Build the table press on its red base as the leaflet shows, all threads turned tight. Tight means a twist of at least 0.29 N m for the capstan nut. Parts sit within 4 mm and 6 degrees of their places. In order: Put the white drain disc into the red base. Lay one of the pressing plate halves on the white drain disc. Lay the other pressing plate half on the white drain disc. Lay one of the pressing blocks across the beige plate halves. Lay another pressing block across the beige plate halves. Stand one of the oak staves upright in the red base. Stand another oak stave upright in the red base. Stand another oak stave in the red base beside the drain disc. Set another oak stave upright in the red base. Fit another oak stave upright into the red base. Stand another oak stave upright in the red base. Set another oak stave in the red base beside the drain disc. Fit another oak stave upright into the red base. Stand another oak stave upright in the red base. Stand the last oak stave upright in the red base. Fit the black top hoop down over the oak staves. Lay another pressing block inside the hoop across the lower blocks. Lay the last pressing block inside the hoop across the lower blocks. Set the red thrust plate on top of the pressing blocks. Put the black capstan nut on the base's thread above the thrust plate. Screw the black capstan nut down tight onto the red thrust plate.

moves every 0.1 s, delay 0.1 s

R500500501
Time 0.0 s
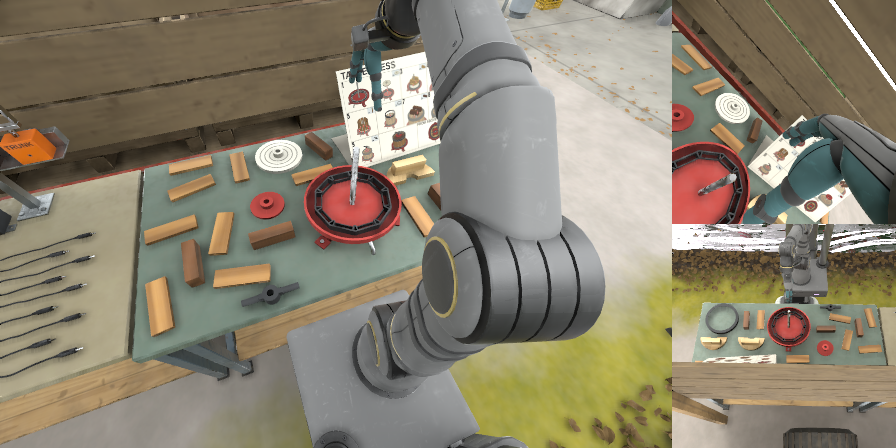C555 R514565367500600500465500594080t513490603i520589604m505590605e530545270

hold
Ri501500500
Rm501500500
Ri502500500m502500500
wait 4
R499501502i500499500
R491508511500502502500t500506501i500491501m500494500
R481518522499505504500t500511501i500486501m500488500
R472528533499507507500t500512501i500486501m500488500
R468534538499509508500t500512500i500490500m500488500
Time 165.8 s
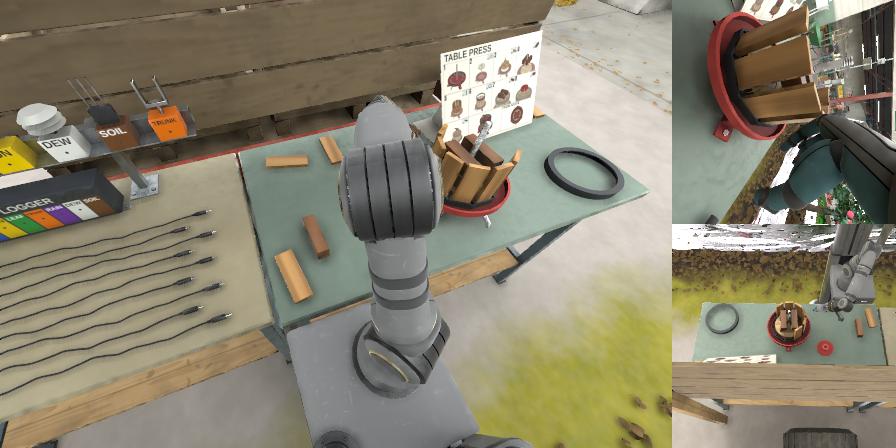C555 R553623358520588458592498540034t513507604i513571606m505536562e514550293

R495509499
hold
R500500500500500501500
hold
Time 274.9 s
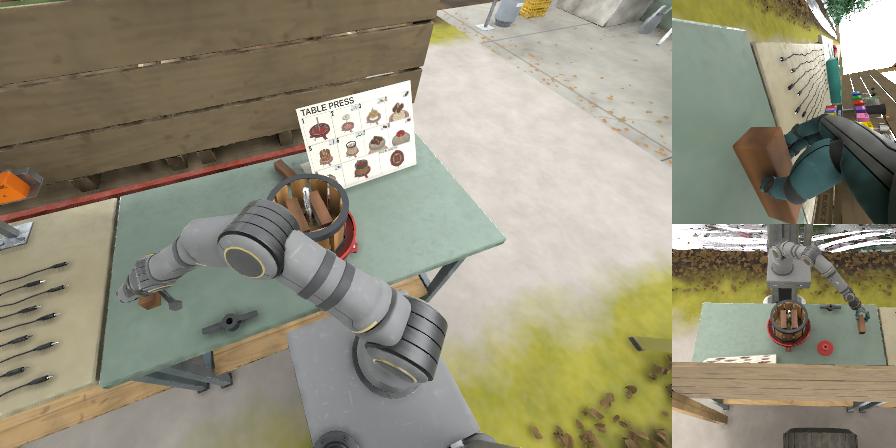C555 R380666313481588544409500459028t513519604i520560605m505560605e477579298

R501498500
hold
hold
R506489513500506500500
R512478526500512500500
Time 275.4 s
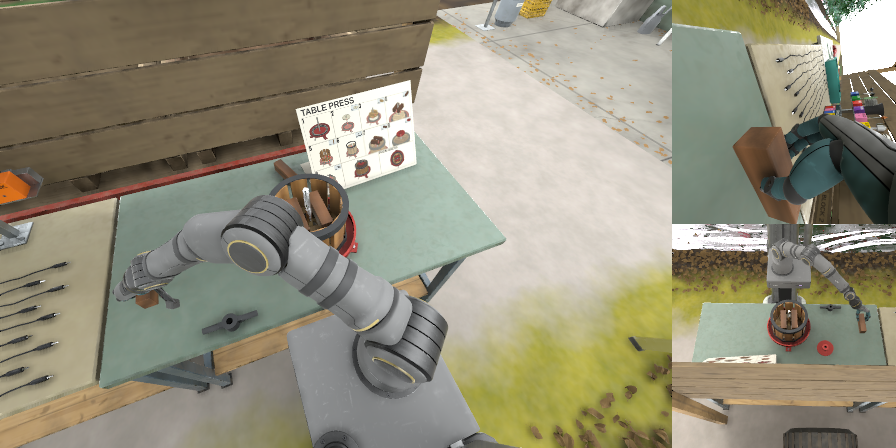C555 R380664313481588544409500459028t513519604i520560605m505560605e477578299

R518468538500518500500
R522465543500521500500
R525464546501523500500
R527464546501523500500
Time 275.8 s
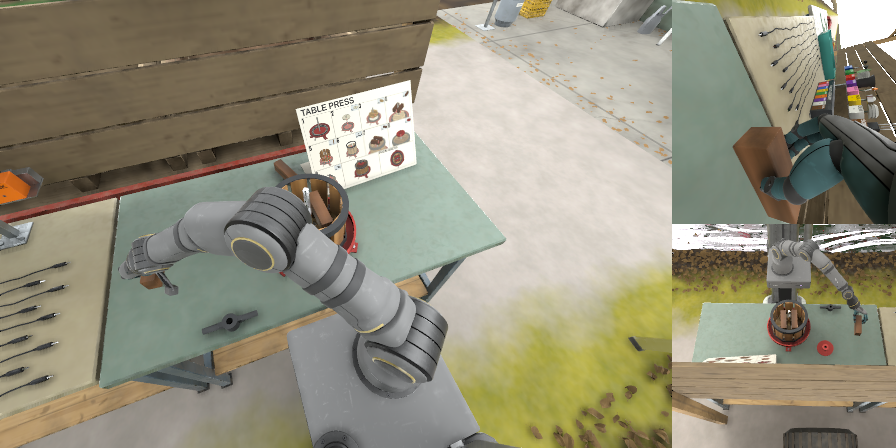C555 R386655325489588547403500478028t513519604i520560605m505560605e481572297

R530466546501523500500
R533467545501523500500
R537470543501523500500
R540472541501523500500
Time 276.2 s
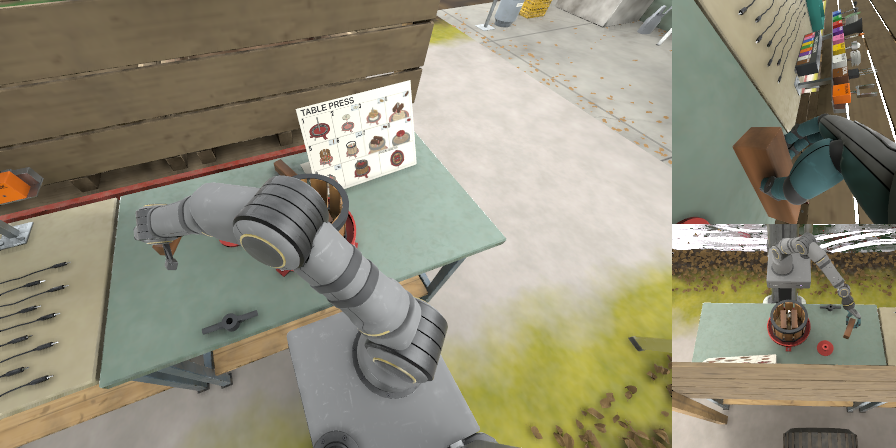C555 R396643342503587548400500507028t513519604i520560605m505560605e487565294

R544474539501523500500
R547477537501523500500
R551479534501523500500
R554482531501523500500
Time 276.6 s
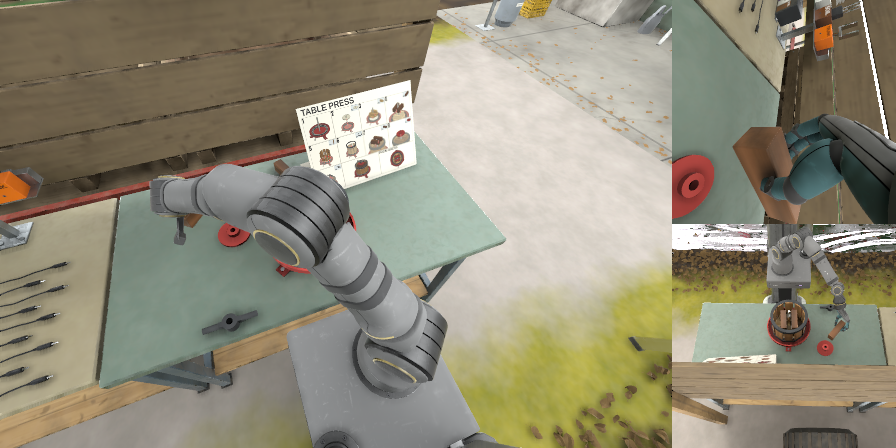C555 R412633356517587546406499535028t513519604i520560605m505560605e493559292

R557485526501523499500
R558488522500523499500
R560490518500523499500
R562492515501523499500
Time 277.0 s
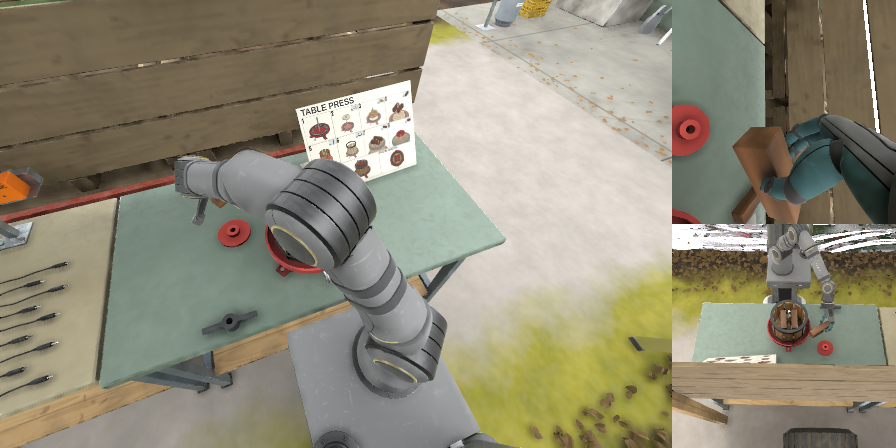C555 R433628366530587540421499561028t513519604i520560605m505560605e499555290

R563494510501523499500
R563496506501523499500
R561498503500522499500
R556502500500521499500
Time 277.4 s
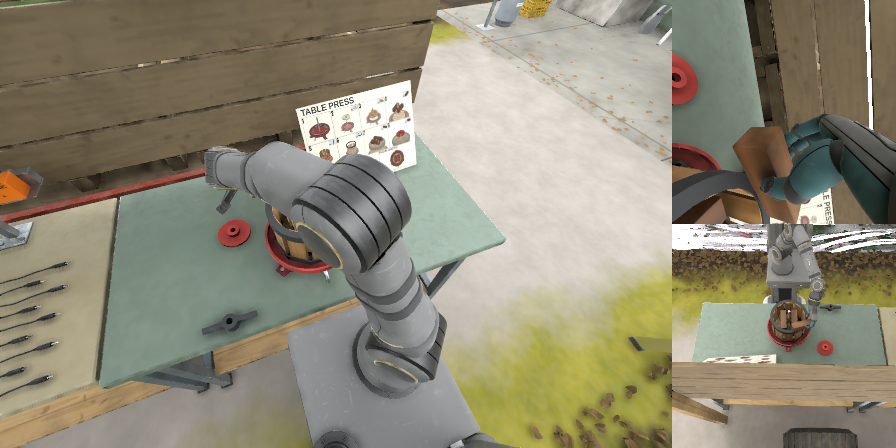C555 R456625370540586530442499581028t513519604i520560605m505560605e506551287

R543510497500515499500
R528519495500510500500
R514522495
R506520496
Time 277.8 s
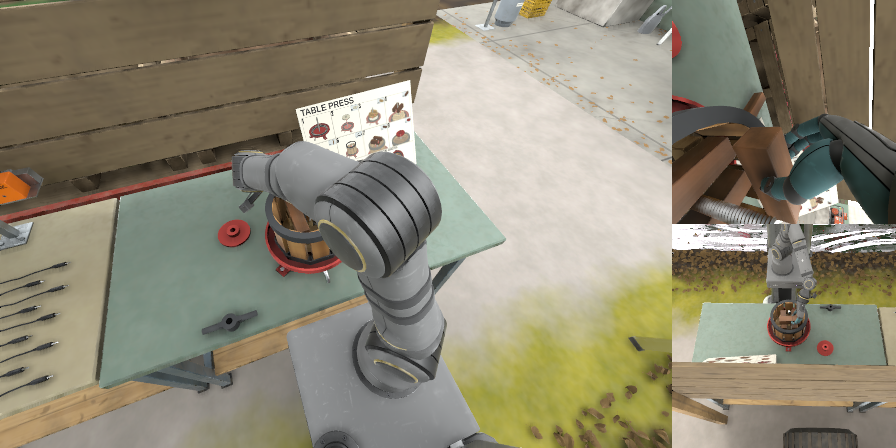C555 R473629369546586521460499592028t513519604i520560605m505560605e510549285

R502512498
hold
R500501500
hold
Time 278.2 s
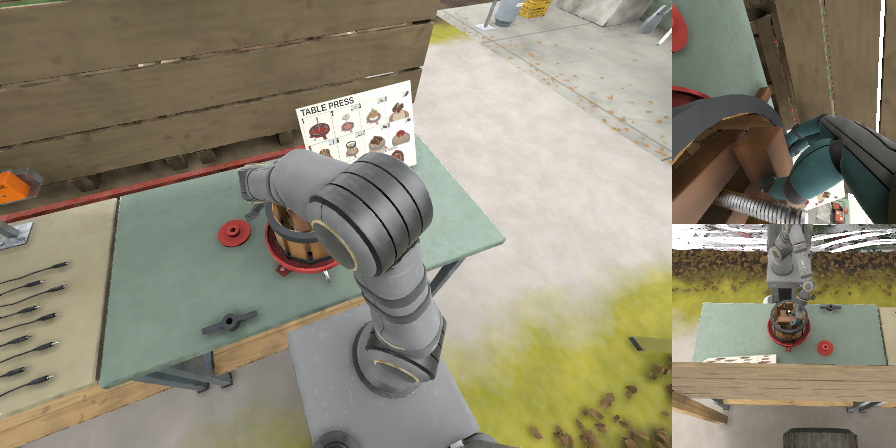C555 R474634368546586521461499592028t513519604i520560605m505560605e509550286

hold
R500503500t503526491
R500506500499501499500
R500509500
R500509500499501499500
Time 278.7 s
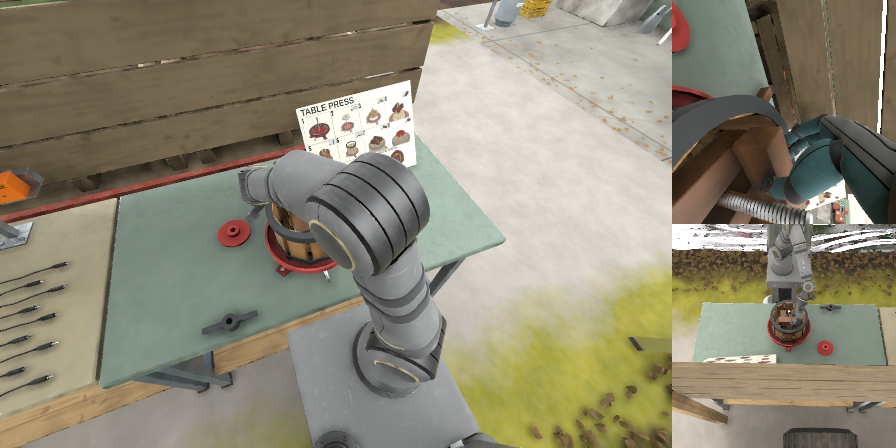C555 R474635368547586520461499592028t513519604i520560605m505560605e508550286

R500507500
R501505500
hold
R501501501
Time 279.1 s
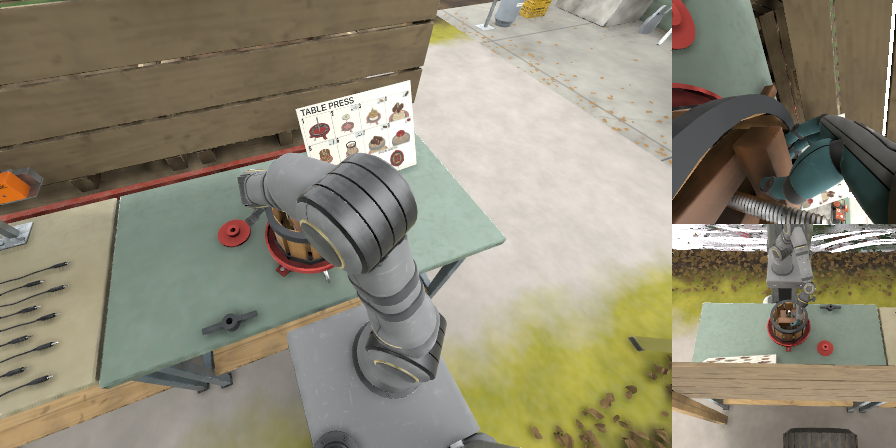C555 R474638368548586519462501593028t514519604i520560605m505560605e506551287

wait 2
Rt501514497i499493499m500493498
Rt501500500i500499500m500499500
Rt500499500i500501500m500501500
Rt500499500i500502500m500502500
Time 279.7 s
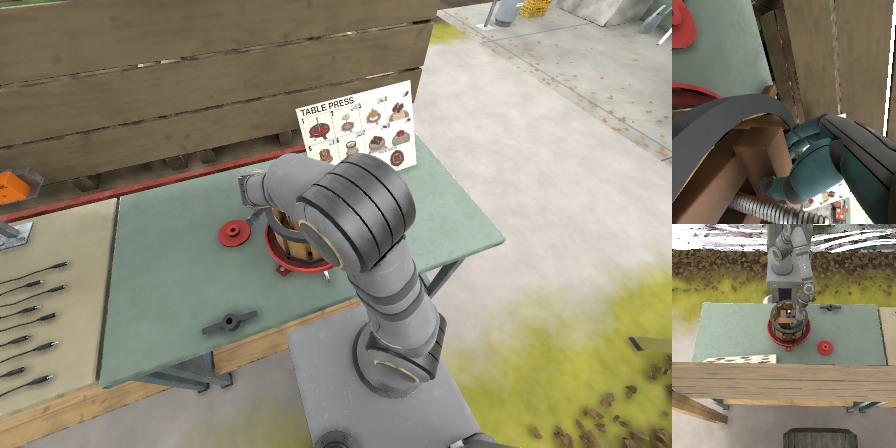C555 R474638368548586519462501593029t514518605i520560605m505560605e506551287

Rt500499500i500502500m500502500
Rt500498500i500503500m500503500
Rt500494500i500506500m500505500
Rt499495500i500504500m500504500
Rt499497500
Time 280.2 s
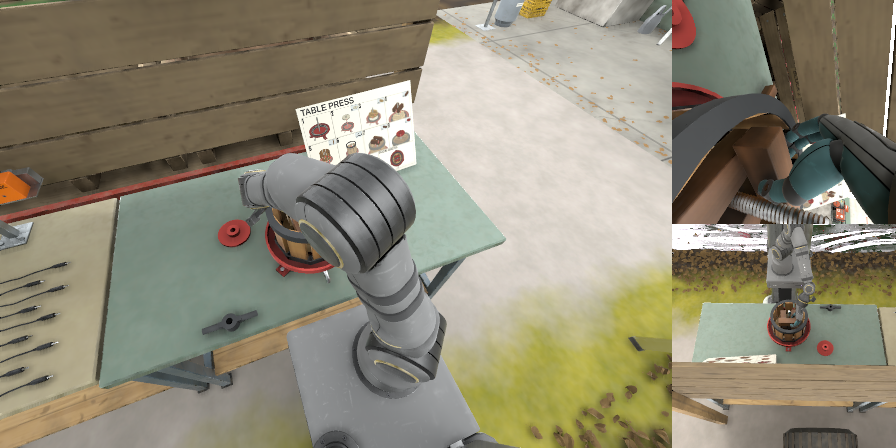C555 R474638368548586519462501593037t513515605i520564605m505564605e506551287

hold
R499495500
R497486499
R494479498
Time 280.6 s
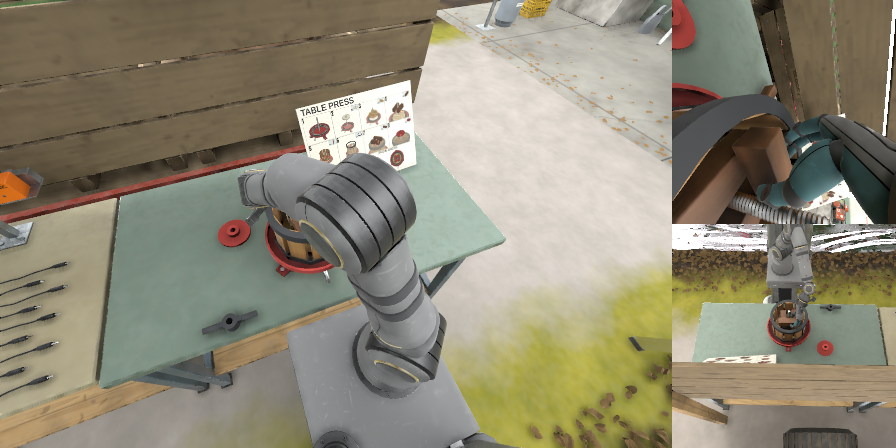C555 R474638368548586519462501593042t513511605i520567605m505567605e506551287

R492476497
R493481497
R496489498
hold
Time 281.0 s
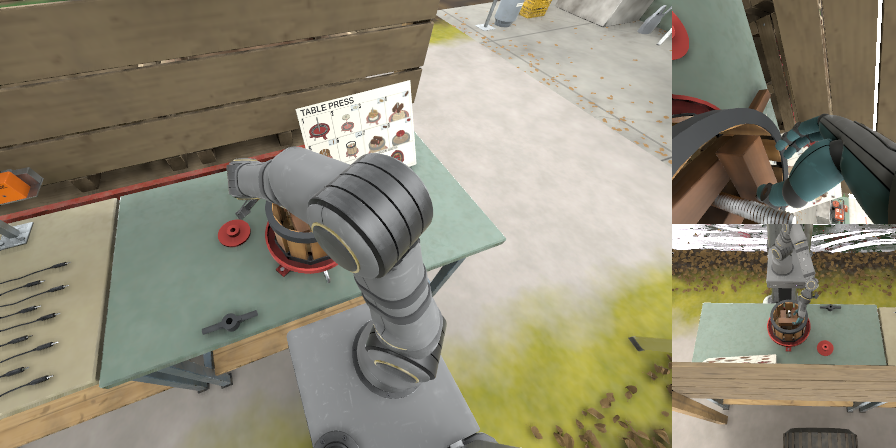C555 R471630366547586519462500593042t513511605i520567605m505567605e509549286

hold
hold
R499497510498504503500t500499500i500502500m500502500
R498494519496509505500
R498492527495514508500
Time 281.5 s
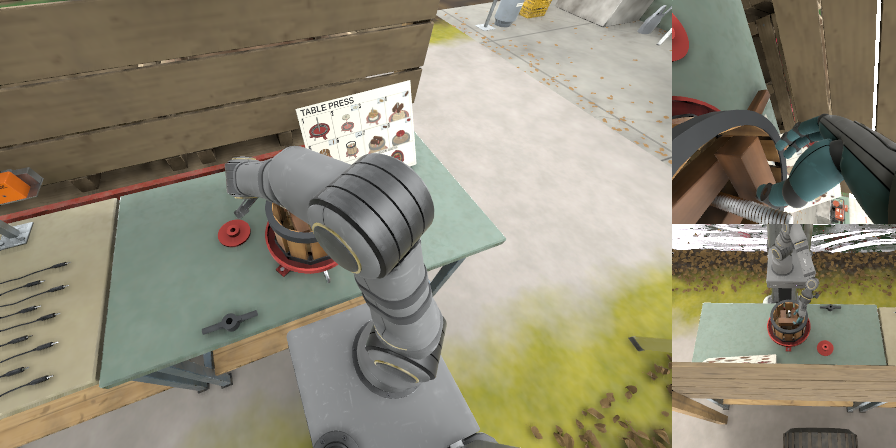C555 R470629367547586518463501593043t513511605i520567605m505567605e509550286

R497493531495516509500t500499500
R497494533496517510500
R497496534496517510500
R497499534497517511500
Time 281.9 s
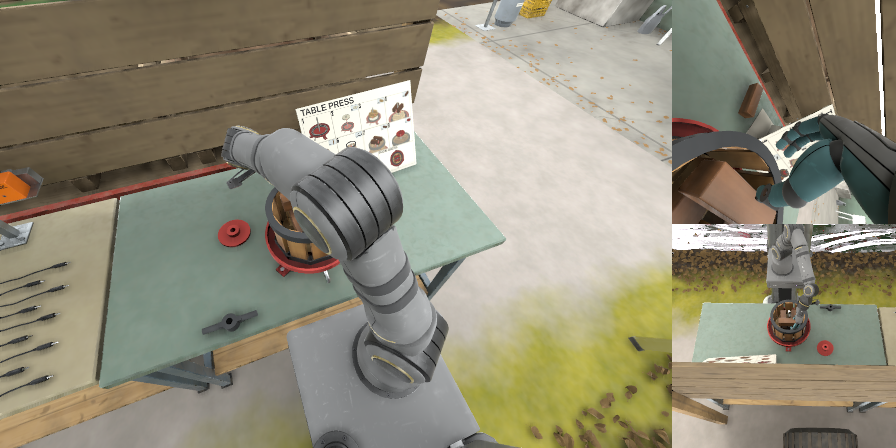C555 R469627377540592504481504598045t513510605i520568605m505568605e503553293

R498502534497517511500
R498507533498517511500
R498511532499517511500
R498516528499517511500
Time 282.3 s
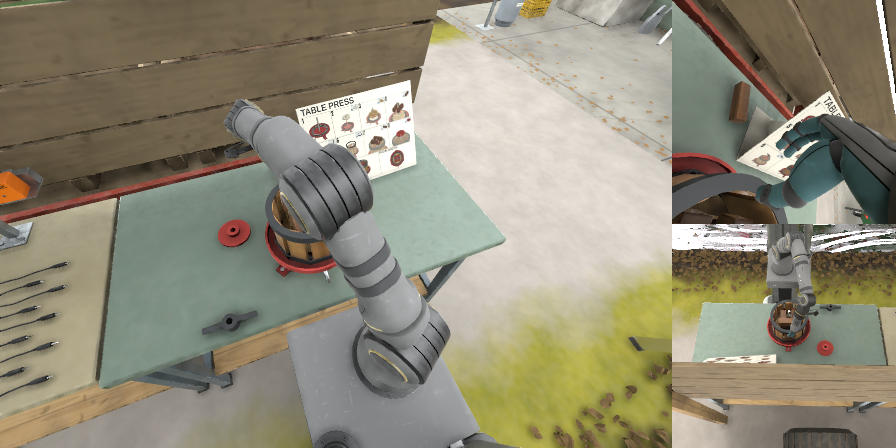C555 R467628389527596492503507600045t513510605i520568605m505568605e498560302

R499521525500517512500
R500525520500517512500
R501528516501517512500
R501530512501517511500
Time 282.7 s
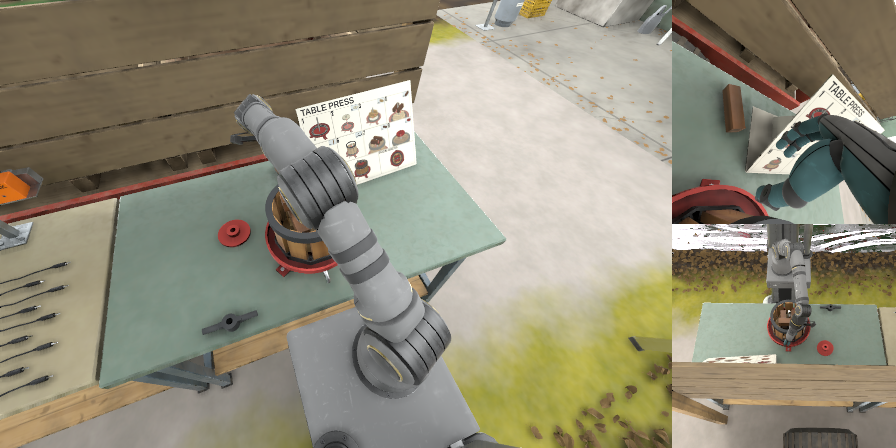C555 R466635398510599487523510597045t513510605i520568605m505568605e495569311

R501531509502516511500
R501528505502514510500
R502522503502511508500
R502512501501507504500
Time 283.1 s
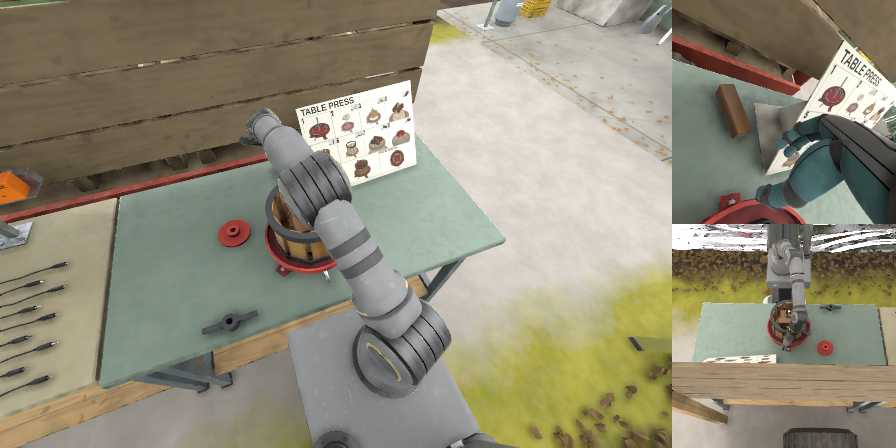C555 R465646402494599488541513590045t513510605i520568605m505568605e494574315

hold
hold
R501500500
hold
B501500500
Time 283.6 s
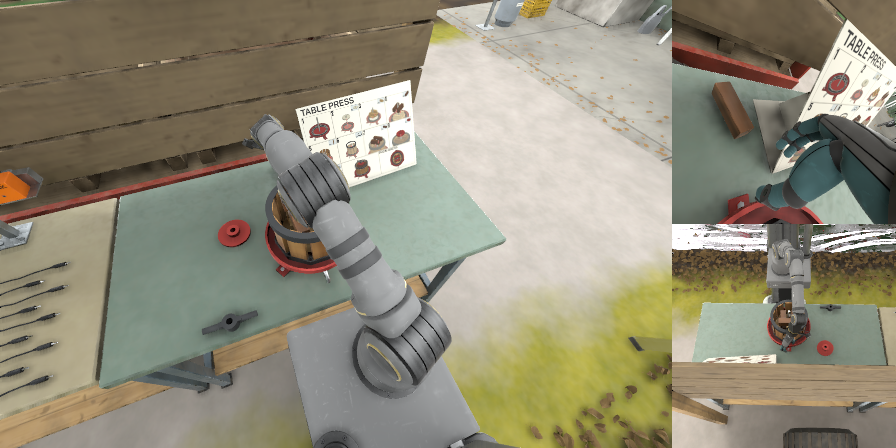C555 R466649402490599489546514588045t513510605i520568605m505568605e493575315

B510500500
B523499501
B533499501
B533499501
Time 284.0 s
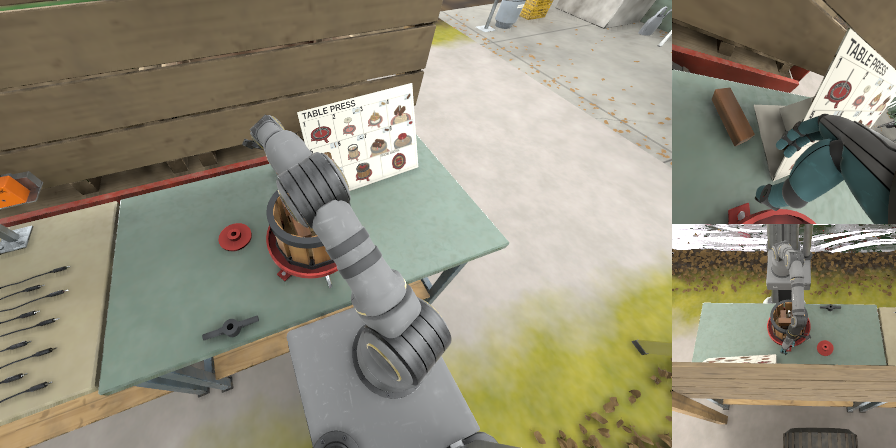C555 R465649402490599490546514588045t513510605i520568605m505568605e494575314

B521499501
hold
hold
hold
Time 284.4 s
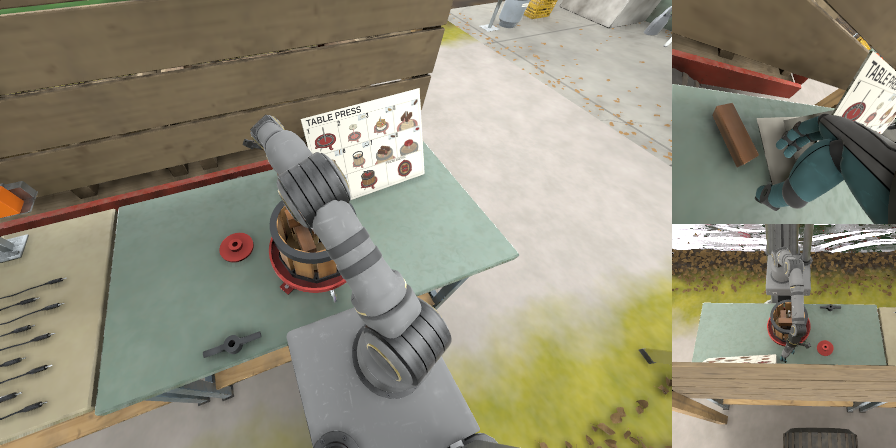C556 R466650402490599489546514588045t513510605i520568605m505568605e493575315

hold
hold
hold
R501501501500501501500
R500508506501505503500
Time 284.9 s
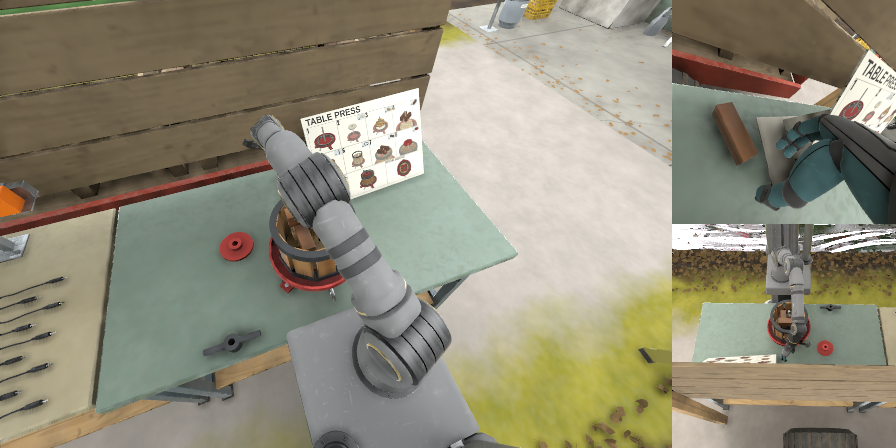C555 R466650402490599489546514588045t513510605i520568605m505568605e493575315

R499516513502509506500
R499524519504513509500
R499529523505516511500
R498531524506517511500
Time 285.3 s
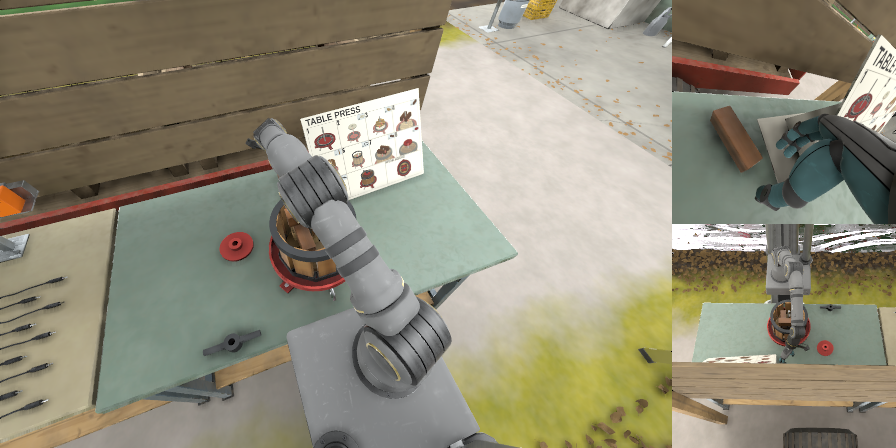C555 R465655406483598493553515583045t513510605i520568605m505568605e493579318

R498531523506517511500
R498526520506514509500
R499520516505511507500
R499512509503507504500
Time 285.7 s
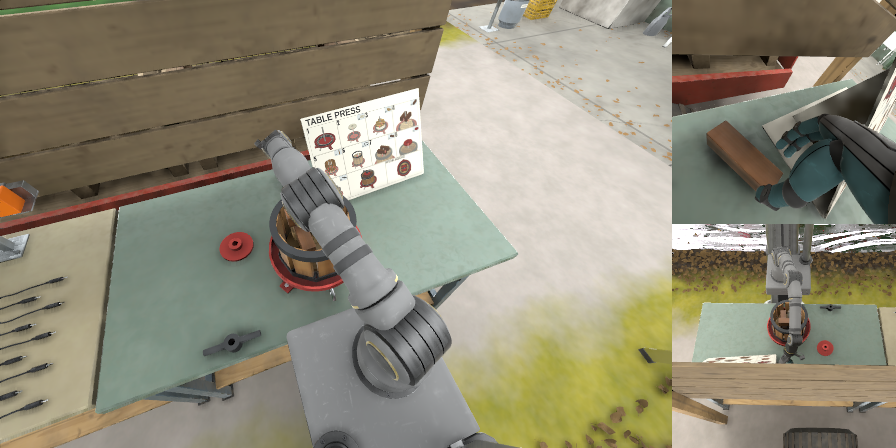C556 R463666414469595505567518572045t513510605i520568605m505568605e491590323

R500505504
hold
hold
hold
hold
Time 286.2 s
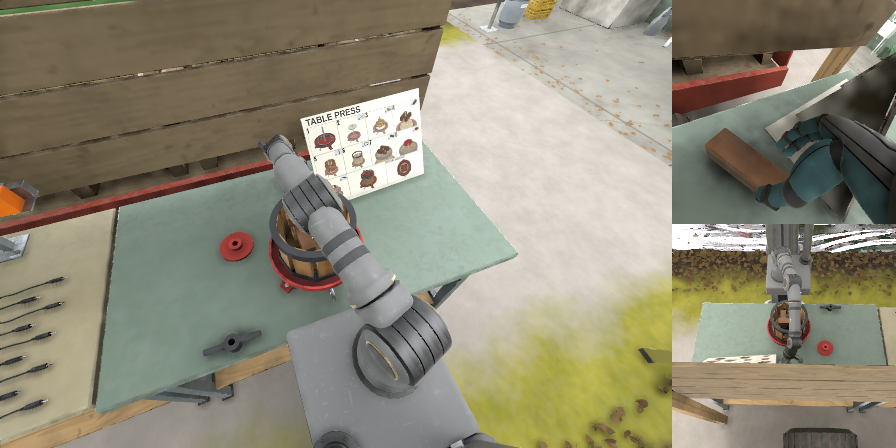C555 R463669417466594509571519568045t513510605i520568605m505568605e491594325

hold
hold
hold
R501499499
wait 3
R500508501
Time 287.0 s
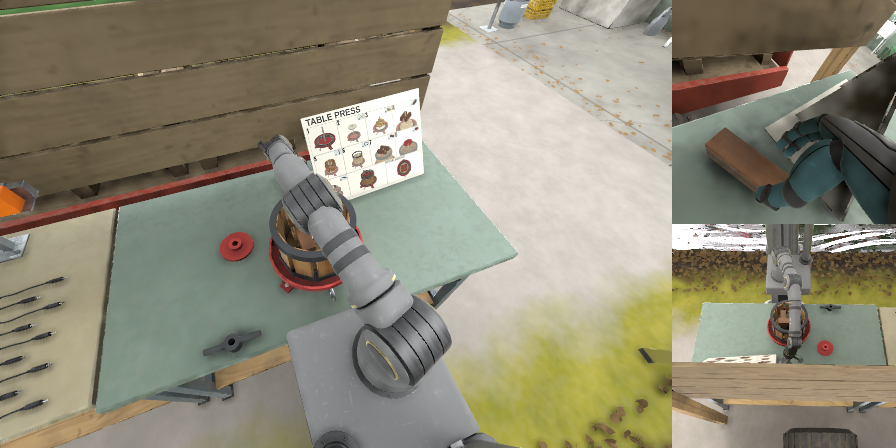C555 R463668417466594509571519568045t513510605i520568605m505568605e491594325

R500517501500499500500
R501524501
R501524501
R501520500
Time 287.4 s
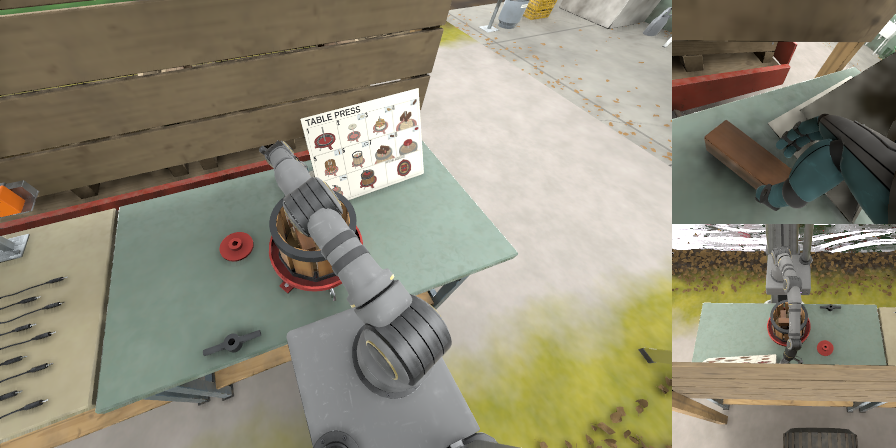C555 R463675417466594509570519569045t513510605i520568605m505568605e491597325

R500514500
R500508500
hold
hold
